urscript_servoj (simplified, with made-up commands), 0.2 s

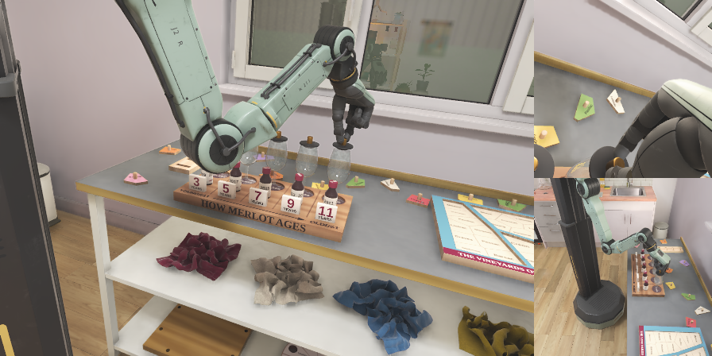R joints -1 15 116 4 -93 -5, 630 49 216, 3 1 -100, 99 14 3, 3, tips 19 39 148, 22 68 150, 8 54 76, -13 51 68. Torso joints 675. Base. Camera -35 -565 436, 53 76 -38, 84 -54 8
servoj([-0.0247, 0.2630, 2.0260, 0.0772, -1.6165, -0.0873])
rq_move(248)
set_thumb([0.019, 0.039, 0.148])
set_index([0.022, 0.068, 0.150])
set_middle([0.008, 0.054, 0.076])
set_ring([-0.013, 0.051, 0.068])
set_torso([0.675])
set_base([0.000, 0.000, 0.0000])

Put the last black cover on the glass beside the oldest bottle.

servoj([-0.0274, 0.2542, 2.0141, 0.0732, -1.5994, -0.0883])
rq_move(255)
set_thumb([0.020, 0.050, 0.145])
set_index([0.023, 0.056, 0.146])
set_base([0.000, 0.000, 0.0003])
